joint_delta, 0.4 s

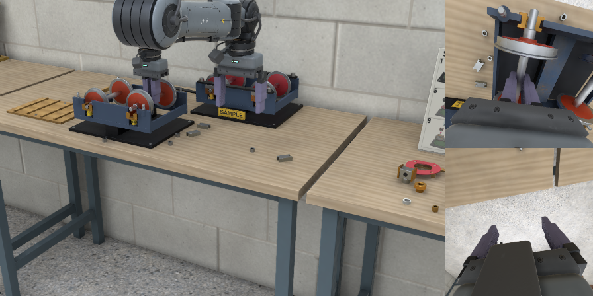R joints -50 1 -1 137 2 -87 -1, 159 -247 210, 0 0 -100, 0 -100 0, 94. L joints 53 31 -99 90 -60 -31 142, 359 146 107, 0 0 -100, 1 100 0, 15. Torso joints 698. Base. Camera -991 -812 638, 81 43 -39, 47 -88 0

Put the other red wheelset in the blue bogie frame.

R501500499499500500501500 L488491497471522502476493 B500500500
